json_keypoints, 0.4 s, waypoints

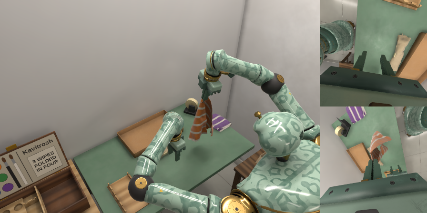R 537 -13 387, 21 0 -98, -96 18 -21, 2. L 498 190 171, 0 -2 -100, 100 0 0, 40. Base. Camera -110 647 1087, 65 -42 -64, -57 -82 -4
{"right": {"points": [511.5, -13.4, 504.4, 547.5, -14.9, 389.4, 526.2, -10.9, 384.8]}, "left": {"points": [498.2, 191.6, 290.9, 528.6, 189.7, 171.0, 468.3, 189.9, 170.9]}, "base": [0.0, 0.0, 0.000]}

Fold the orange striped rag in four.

{"right": {"points": [508.9, -33.5, 500.9, 543.3, -36.4, 385.6, 525.5, -28.0, 381.8]}, "left": {"points": [499.8, 199.8, 289.1, 530.2, 177.9, 171.2, 469.9, 178.1, 171.0]}, "base": [-0.1, -0.1, 0.000]}
